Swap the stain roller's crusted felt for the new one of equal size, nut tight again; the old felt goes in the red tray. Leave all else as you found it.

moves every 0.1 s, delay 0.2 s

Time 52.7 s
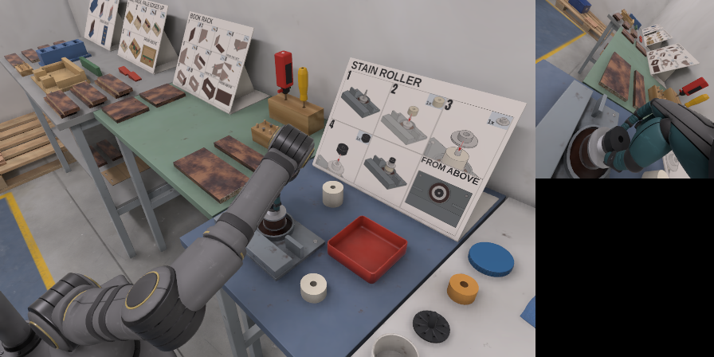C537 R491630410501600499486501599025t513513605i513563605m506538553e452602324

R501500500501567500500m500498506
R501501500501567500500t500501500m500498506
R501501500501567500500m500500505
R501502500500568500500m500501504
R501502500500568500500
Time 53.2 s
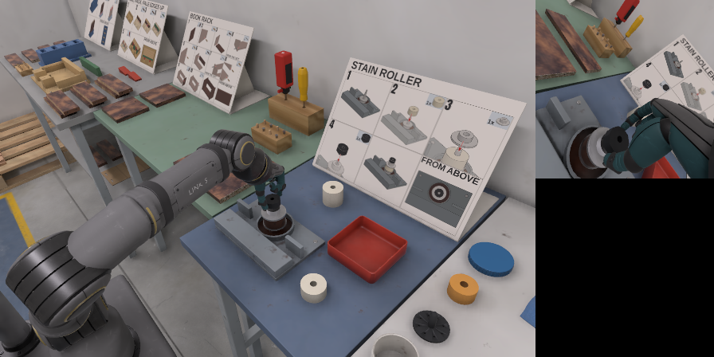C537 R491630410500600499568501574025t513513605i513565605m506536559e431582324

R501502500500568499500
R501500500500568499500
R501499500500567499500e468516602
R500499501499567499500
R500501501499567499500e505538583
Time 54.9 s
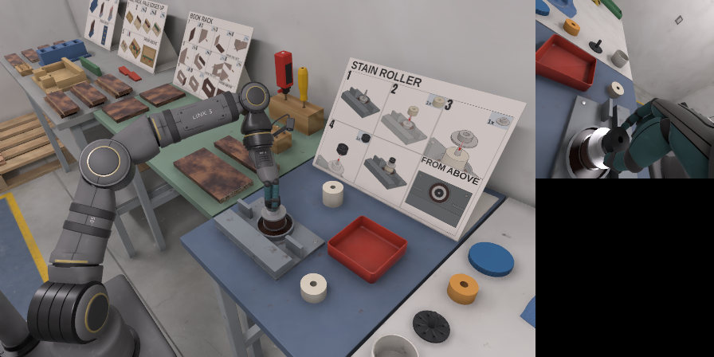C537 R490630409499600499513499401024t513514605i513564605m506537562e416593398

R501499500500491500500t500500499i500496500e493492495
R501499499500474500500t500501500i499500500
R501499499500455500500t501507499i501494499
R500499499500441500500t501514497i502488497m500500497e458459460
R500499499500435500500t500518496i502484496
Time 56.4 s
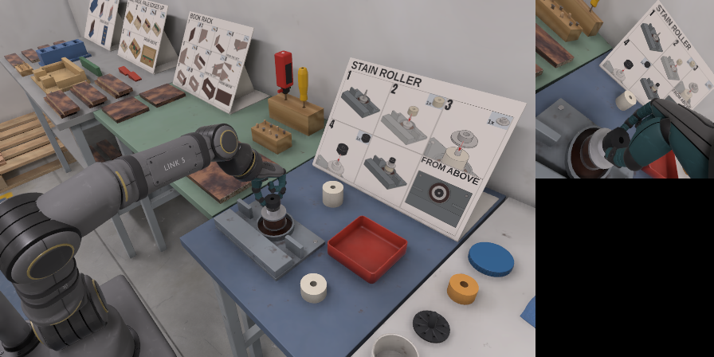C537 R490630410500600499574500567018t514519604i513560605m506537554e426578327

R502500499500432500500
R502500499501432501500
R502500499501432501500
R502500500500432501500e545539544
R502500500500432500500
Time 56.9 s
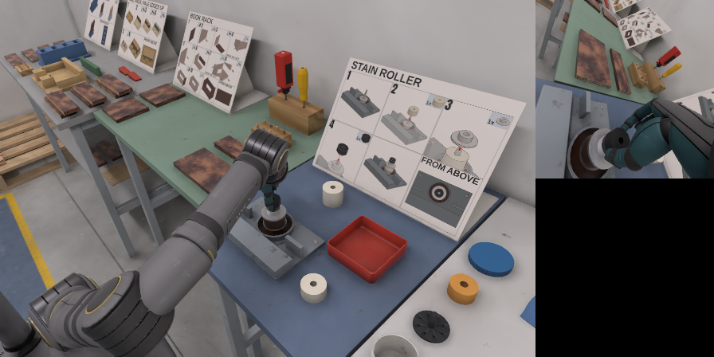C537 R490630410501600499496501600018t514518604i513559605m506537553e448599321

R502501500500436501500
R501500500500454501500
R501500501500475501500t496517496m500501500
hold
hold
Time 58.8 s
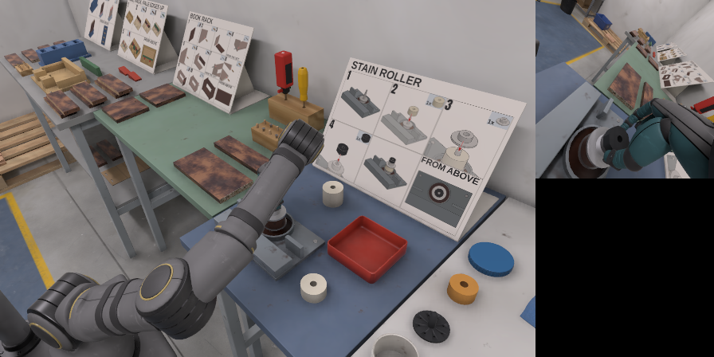C537 R491630410501600499467501594023t514515605i514562605m506538553e456605328

R500500499502567500500e442446489
R501500499501567500500t499499500m500499504
R501501500501567500500t499500500i499501500m500499506
R501501500501567500500m500499506
R501501500501567500500t499500500i499501500m500500505
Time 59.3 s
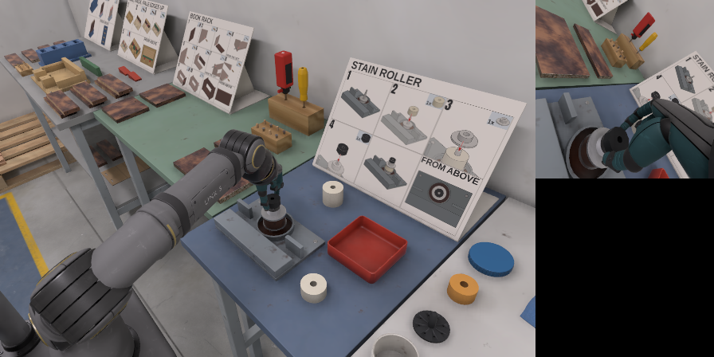C537 R491630410501600499552501586025t514513605i514564605m506537555e437587321

R501502500501568500500i500501500m500500504
R501502500500568500500
R501500500500568499500
R501499500500568499500
R500499501500567499500e484530596
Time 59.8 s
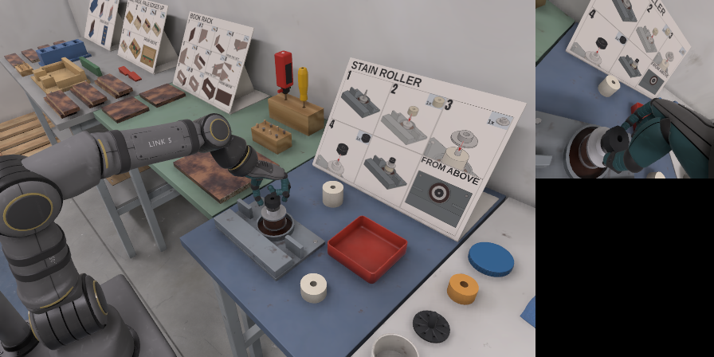C537 R491630409499600500600501495026t513513605i513565605m506537562e407570357

R500501502499567499500
R500502502499566500500e523543569
R500503501499566500500
R499503500500563501500
R499503500499545501500
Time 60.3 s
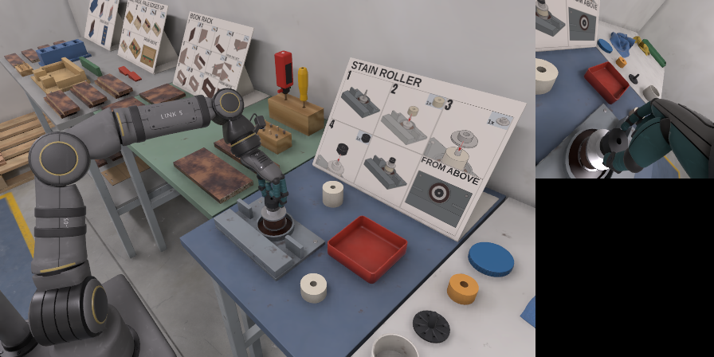C537 R491629409500600500551500414026t513513605i513565605m506537562e407585391

R499501500499524501500
hold
R500499499
hold
hold
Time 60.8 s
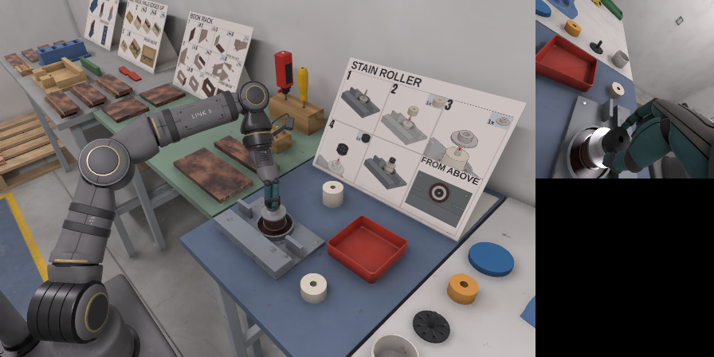C537 R490630410500600499514499401026t513513605i513565605m506537562e416593398

Rt500506500i500496500
R501499499501499500500
R501499499501497500500i500496500
R501500499500491500500t500500499
R501500499500473500500t500507498i500495499e477481488
R501499499500454500500t501513497i501489498m500500497
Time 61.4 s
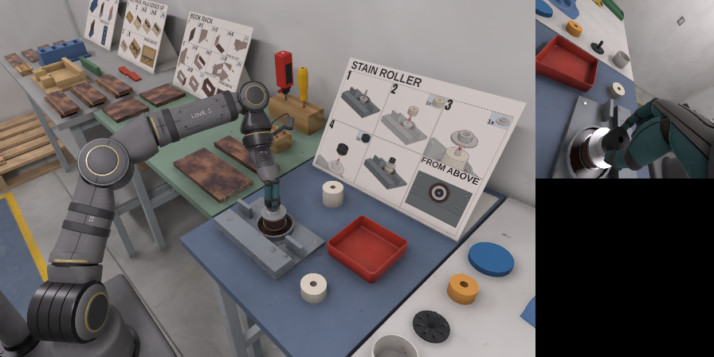C537 R491630410500600500516500401021t513516605i513562605m506537562e416593398

R500499499500440500500t501518496i502486497e458457458
R500499499500433500500
R500499499500431500500t499518496i501487497m500500497e479456426
R501499499500431500500
R501501499500431500500m500500497
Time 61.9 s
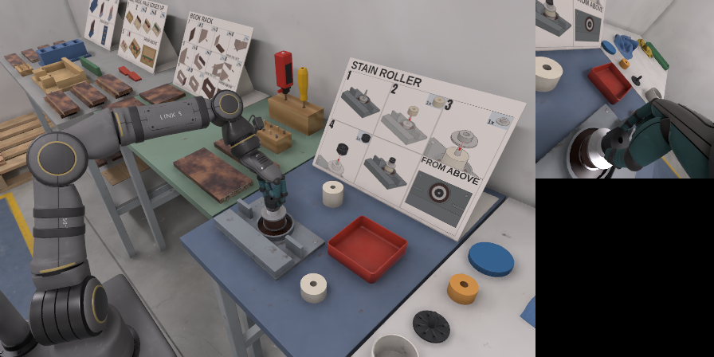C537 R491630410499600500576500436018t515518604i514559605m506537559e403580386

R501501500500432500500i502486496m500500497e540487391
R501502500500432500500e548503398
R501500500501432500500
R501500499501431499500t497516496m500500498
R501500499501431500500
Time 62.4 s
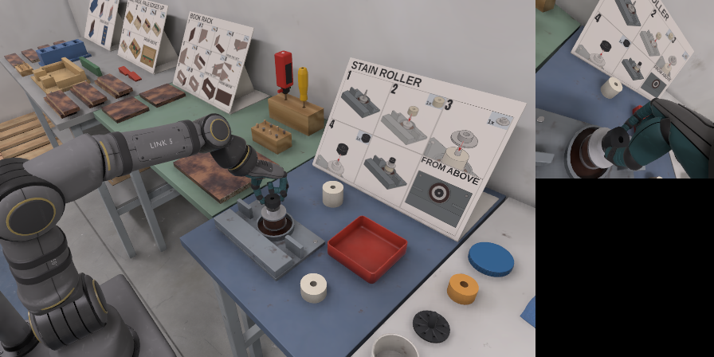C537 R490630410499600499596501529017t515519604i512559605m506537555e412570347

R502500499501431500500
R502501499501431500500
R502501500501431500500
R502501500501431500500
R501501500500430501500
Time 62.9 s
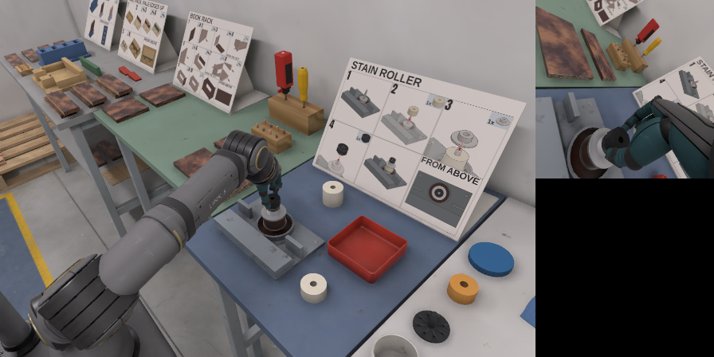C537 R490630410501600499528500596017t514519604i513559605m506537553e439589320

R501501500500432501500
R501500500500443501500
R501498500500457501500
R501496500500469501500e512510535
R500495500500475500500
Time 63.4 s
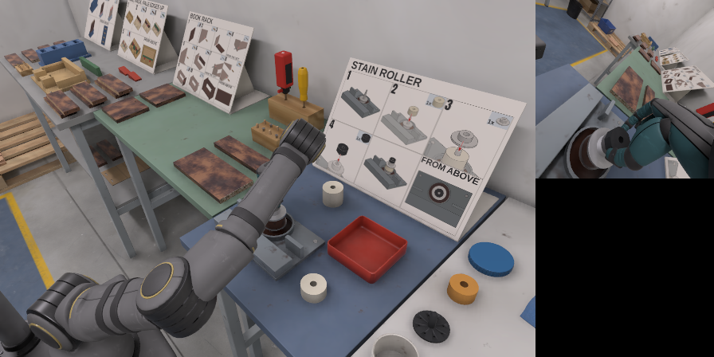C537 R490630410501600500436500577017t513519604i513559605m506537553e460608336

R500496500500483500500
R500496500500490500500
hold
hold
R500498499
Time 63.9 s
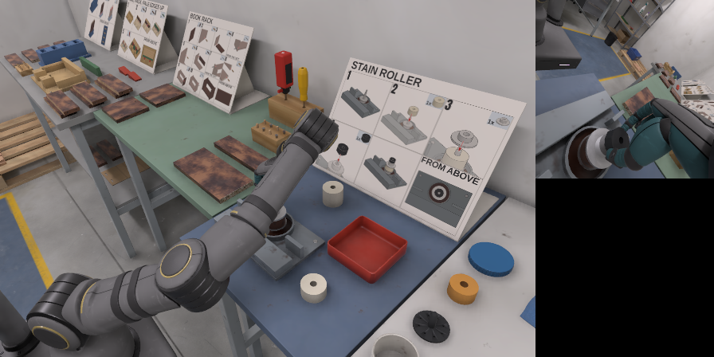C537 R490629410500600501420500559017t513519604i513559605m506537553e462610344

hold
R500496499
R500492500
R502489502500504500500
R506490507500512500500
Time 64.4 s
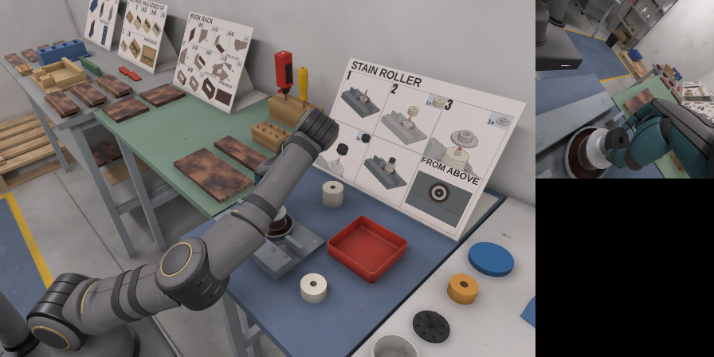C537 R490629410500600501419500559017t513519604i513559605m506537553e462610345

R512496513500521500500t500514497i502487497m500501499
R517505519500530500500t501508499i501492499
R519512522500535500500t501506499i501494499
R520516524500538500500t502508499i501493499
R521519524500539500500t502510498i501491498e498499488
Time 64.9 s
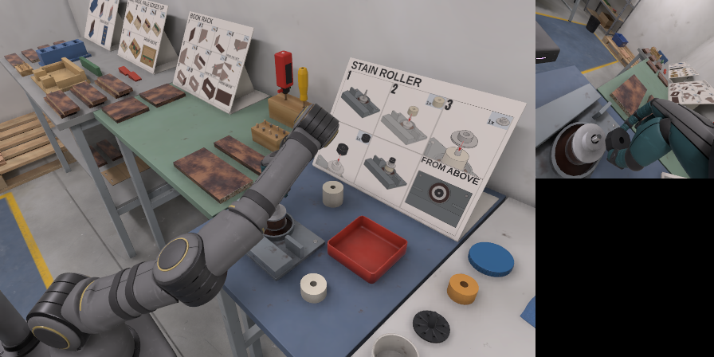C537 R494628415500600500436500577018t511519604i513560605m506538552e461608345

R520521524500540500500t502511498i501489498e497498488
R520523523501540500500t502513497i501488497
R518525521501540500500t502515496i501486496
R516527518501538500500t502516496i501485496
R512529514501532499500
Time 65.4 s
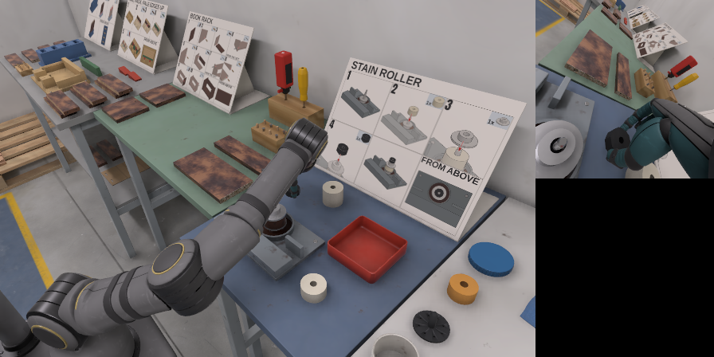C537 R503637426500600499493501600018t512519604i513560605m506538552e460606341

R508528509501524499500i502485496
R504523504500514499500
R502515501500507500500
R501508500t502511498i502490498
Rt501506499i501494499
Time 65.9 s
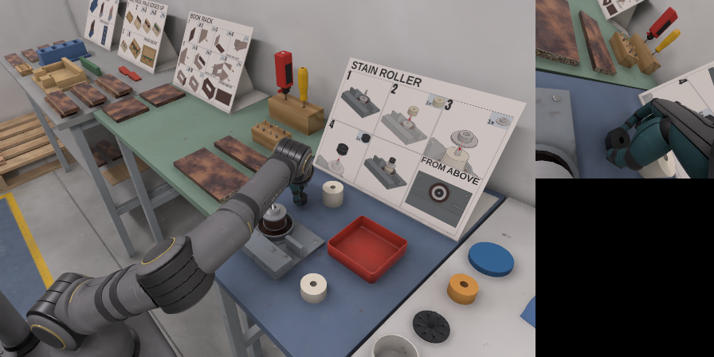C537 R506647430500600500524500597017t512519604i513559605m506538552e458603340

R500501500
Rm500500501
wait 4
R500500501
hold
hold
hold
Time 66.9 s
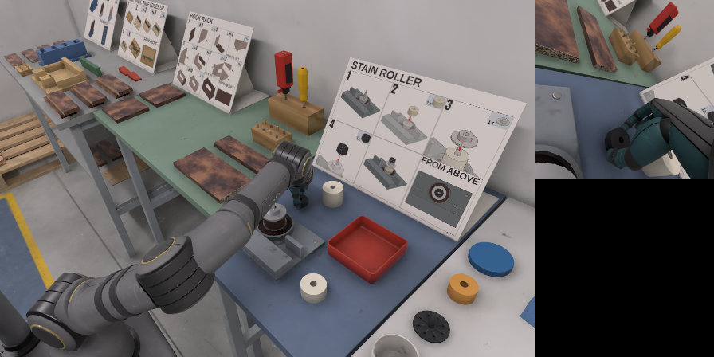C537 R506649430500600500526500597018t512518605i513560605m506538553e458603339

R500499500t501506499i500495499
R500499500500499500500t500502500i500498500
Rt500499500i500501500
R500498500500500500500t500499500
R500495500t500498500i500502500
R500491499501502500500t500498500i500502500
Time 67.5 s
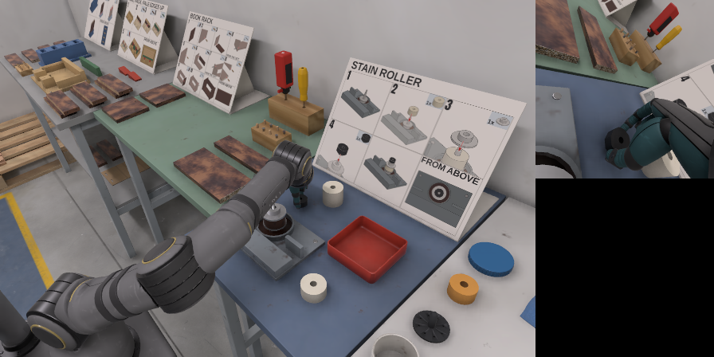C537 R506649430500600500525500597020t512518605i513561605m506538553e458603340

R500484498505512502500t500494500i500505500m500500501e493491492
R499479495509523504500t500492500i500507500m500499504e484481486
R496476492512532505500i500506500m500499506e475471483
R493476489513536506500m500499506
R490479486514537506500m500500505
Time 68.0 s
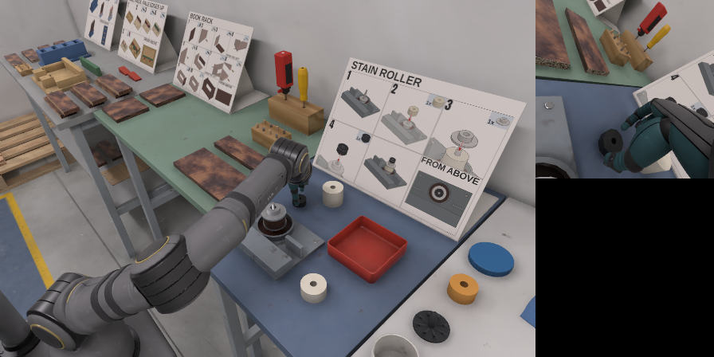C537 R506644430499600504536497593028t512512605i513566605m506537555e456600338

R488482484514537506500i500501500
R487485482514537507500
R486487481515537507500
R485489479515537507500
R485490479514537506500e435470525
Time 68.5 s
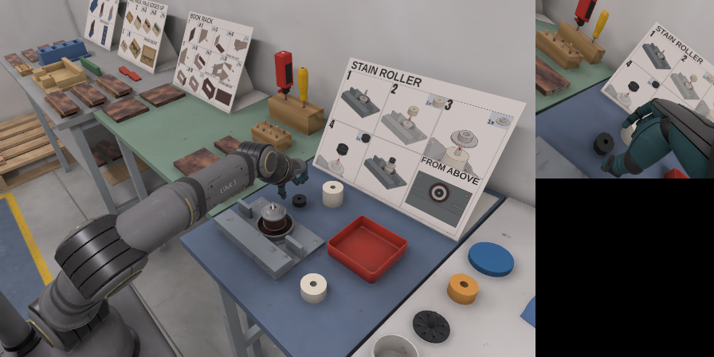C537 R502635425498597525579486560033t512508605i513570605m506537562e438583333

R484494479514537507500e443479521
R484497479513537507500e455488511
R484499478514537507500e468495498
R484498478514536507500e481500487
R486501481513534505500e491502485
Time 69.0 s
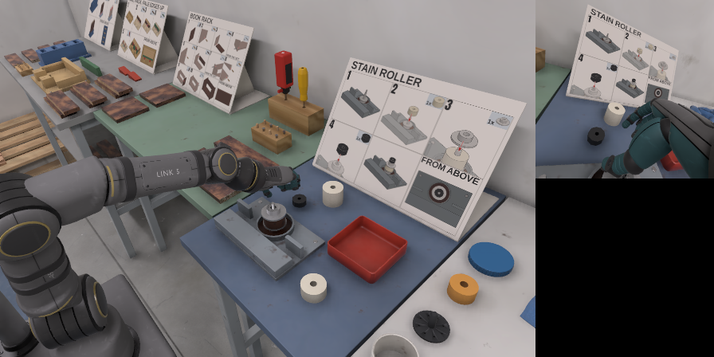C537 R495631416508589545599489503033t512508605i513570605m506537562e410570339

R489504485511530504500e498502488
R494505491508521503500
hold
hold
hold
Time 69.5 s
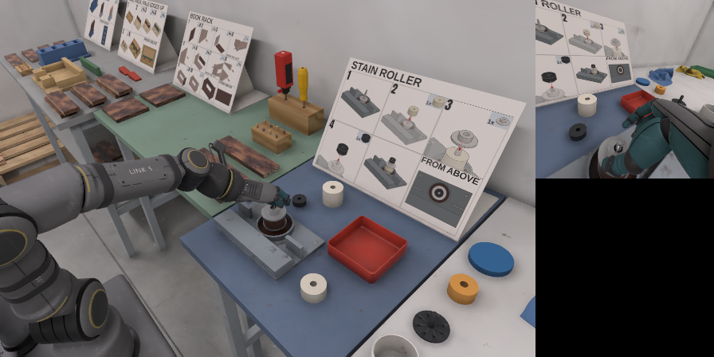C537 R491632409522583552593499463033t512508605i513570605m506537562e408571335

hold
R500504499t501502500i500497500
R500508499t501505500i500495500
R500511499e504501500
R500511500t500504500i500495500e505501500
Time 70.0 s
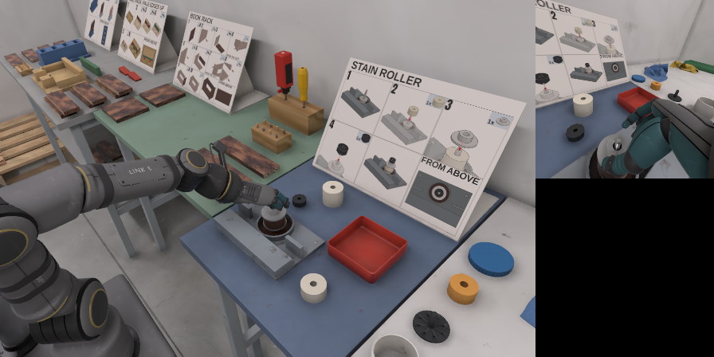C537 R490633409523582552591500460030t513510605i513568605m506537562e408571335

Rt500504500i500495500e505501498
Rt500504500i500495500
Rt500504500i500495500e504501496
Rt500504500i500495500
Rt500505500i500495500
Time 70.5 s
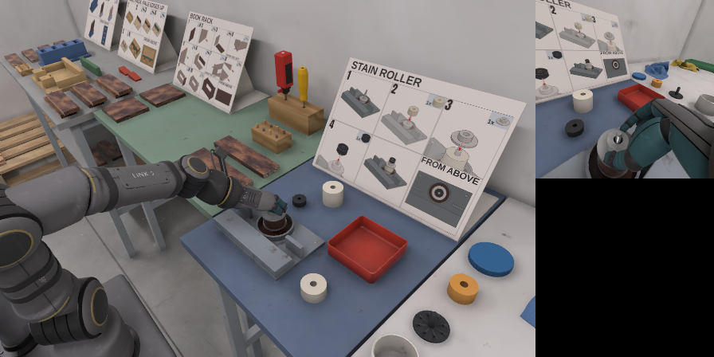C537 R490636409523582552592500460021t513515605i513561605m506537562e409571335

Rt500505500i500495500
Rt500505500i500499500
Rt500503499i501496499
Rt500508498i501491498m500500499
Rt501513497i502485496m500500497
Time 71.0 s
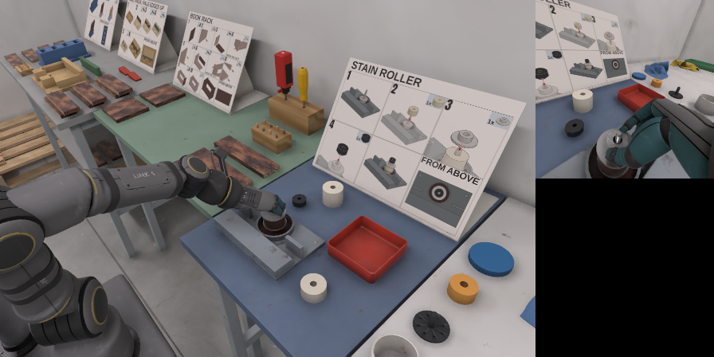C537 R490636409523582552591500460015t513520605i513557606m506537562e410571334

R501497500t501514497
R500492500t501515496i502485495m500500497
R500484500m500500497
R500476500
R502475504i502486496m500500497
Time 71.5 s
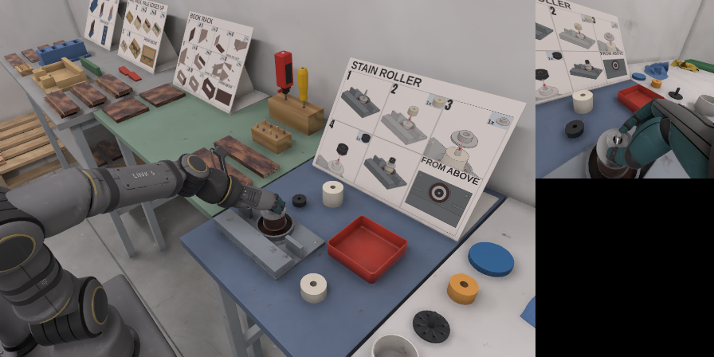C537 R490634409523582552591500460013t513521605i513555605m506537558e410571334

R505480510500499500500
R509492521500498500500
R514503534500497500500m500500498
R518513544500496501500
R520516551500495500500
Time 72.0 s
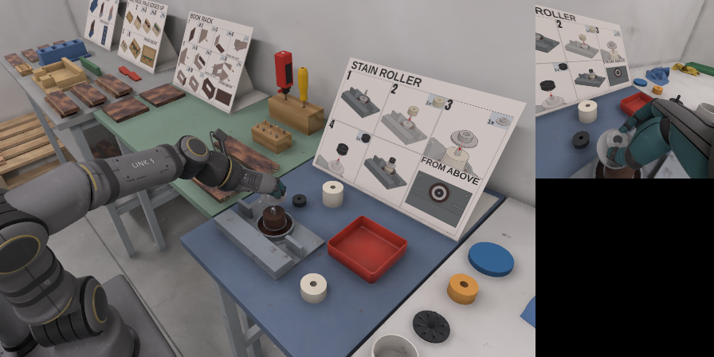C537 R492627413522582553592500461013t513521604i513556606m506537555e412572333

R521516554500494498500e480508598
R523517555501494497500
R524525553501495499500
R523533549501495500500
R518536541501495500500e517526547
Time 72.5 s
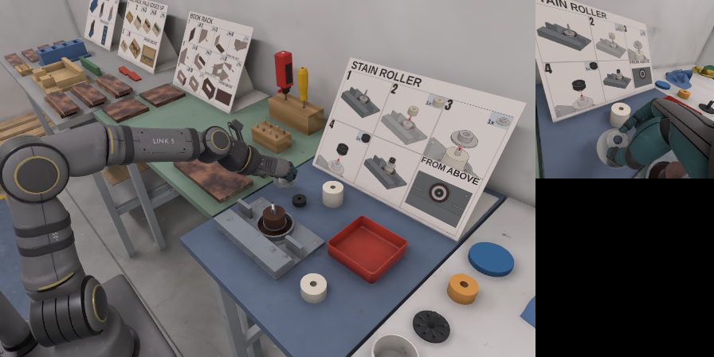C537 R500635437518582554595499469013t513521604i513556606m506537553e406574373

R513535528e513523536
R508530516500498500500t502514496m500501499e507517525
R504522507e504512516
R502514502e501507509
R501507500e500503504
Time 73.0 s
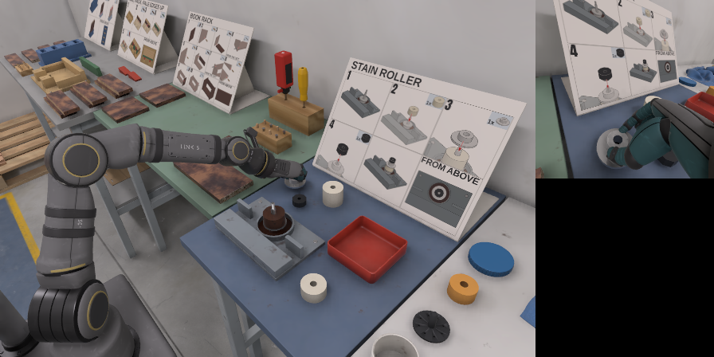C537 R504648449516582555596500473014t513521604i513556606m506538553e410582388

Re500501502
hold
hold
hold
Rt501507499i500492498
R500500500500499500500t499500500i500499500
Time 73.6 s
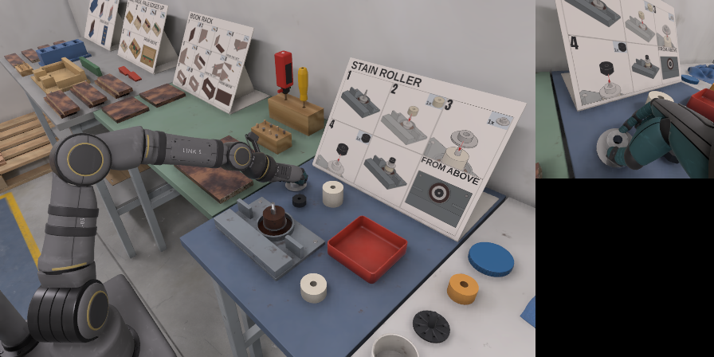C537 R504650449516582555596500473014t513521604i513556606m506538553e410583389

R500499500t500499500i500501500
R500499499500500500500t500499500i501502500
R501495499t500498500i500502500
R500491498t500498500i500503500
R498484492500501500500t500492500i500509500m500499504
